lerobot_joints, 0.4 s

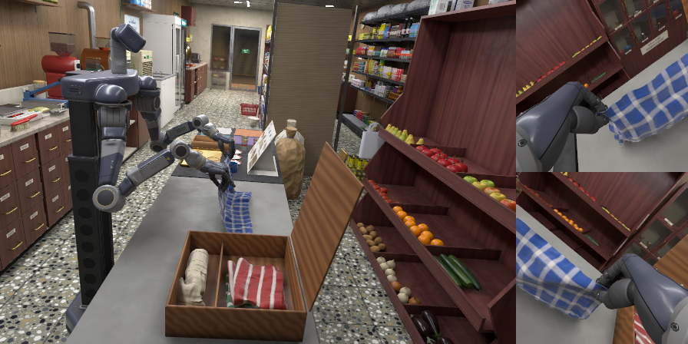R joints 72 32 -76 119 30 -66 12, 496 -187 203, 29 13 -95, 93 20 31, 0, tips 15 39 124, 24 48 125, 5 47 125, -12 47 122, -28 89 109. L joints 79 35 -80 118 38 -63 13, 492 203 202, 28 -21 -94, -94 15 -31, 0, tips 15 -44 124, 24 -51 126, 3 -48 126, -12 -47 122, -28 -49 109. Torso joints 629. Base. Camera 590 -1517 745, 3 94 -33, 100 0 8
{"right_j1.pos": 71.5, "right_j2.pos": 32.1, "right_j3.pos": -76.3, "right_j4.pos": 119.0, "right_j5.pos": 30.0, "right_j6.pos": -66.5, "right_j7.pos": 11.8, "right_grip.pos": 0, "right_thumb_x.pos": 15.3, "right_thumb_y.pos": 38.7, "right_thumb_z.pos": 124.5, "right_index_x.pos": 23.8, "right_index_y.pos": 48.4, "right_index_z.pos": 125.1, "right_middle_x.pos": 5.3, "right_middle_y.pos": 47.1, "right_middle_z.pos": 125.3, "right_ring_x.pos": -12.4, "right_ring_y.pos": 46.5, "right_ring_z.pos": 121.6, "right_little_x.pos": -28.1, "right_little_y.pos": 88.8, "right_little_z.pos": 109.4, "left_j1.pos": 78.6, "left_j2.pos": 35.1, "left_j3.pos": -79.6, "left_j4.pos": 118.2, "left_j5.pos": 37.6, "left_j6.pos": -62.8, "left_j7.pos": 13.1, "left_grip.pos": 0, "left_thumb_x.pos": 14.7, "left_thumb_y.pos": -43.6, "left_thumb_z.pos": 124.1, "left_index_x.pos": 24.2, "left_index_y.pos": -50.9, "left_index_z.pos": 125.8, "left_middle_x.pos": 3.0, "left_middle_y.pos": -47.6, "left_middle_z.pos": 126.0, "left_ring_x.pos": -12.4, "left_ring_y.pos": -47.3, "left_ring_z.pos": 121.9, "left_little_x.pos": -27.7, "left_little_y.pos": -48.8, "left_little_z.pos": 109.5, "t1.pos": 629.4, "forward.pos": 0.0, "left.pos": 0.0, "turn_left.pos": 0.0}

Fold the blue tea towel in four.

{"right_j1.pos": 96.0, "right_j2.pos": 21.5, "right_j3.pos": -97.2, "right_j4.pos": 124.3, "right_j5.pos": 25.2, "right_j6.pos": -64.0, "right_j7.pos": 2.3, "right_grip.pos": 0, "right_thumb_x.pos": 16.8, "right_thumb_y.pos": 59.4, "right_thumb_z.pos": 116.4, "right_index_x.pos": 19.9, "right_index_y.pos": 36.2, "right_index_z.pos": 119.9, "right_middle_x.pos": 4.7, "right_middle_y.pos": 41.9, "right_middle_z.pos": 123.0, "right_ring_x.pos": -12.4, "right_ring_y.pos": 47.4, "right_ring_z.pos": 121.6, "right_little_x.pos": -28.0, "right_little_y.pos": 89.6, "right_little_z.pos": 109.5, "left_j1.pos": 99.5, "left_j2.pos": 27.0, "left_j3.pos": -98.8, "left_j4.pos": 124.0, "left_j5.pos": 31.0, "left_j6.pos": -61.0, "left_j7.pos": 6.4, "left_grip.pos": 0, "left_thumb_x.pos": 16.9, "left_thumb_y.pos": -62.8, "left_thumb_z.pos": 115.7, "left_index_x.pos": 20.1, "left_index_y.pos": -37.6, "left_index_z.pos": 120.1, "left_middle_x.pos": 4.4, "left_middle_y.pos": -41.1, "left_middle_z.pos": 122.5, "left_ring_x.pos": -12.4, "left_ring_y.pos": -47.2, "left_ring_z.pos": 121.9, "left_little_x.pos": -27.7, "left_little_y.pos": -48.8, "left_little_z.pos": 109.5, "t1.pos": 629.9, "forward.pos": 0.0, "left.pos": -0.1, "turn_left.pos": 0.0}
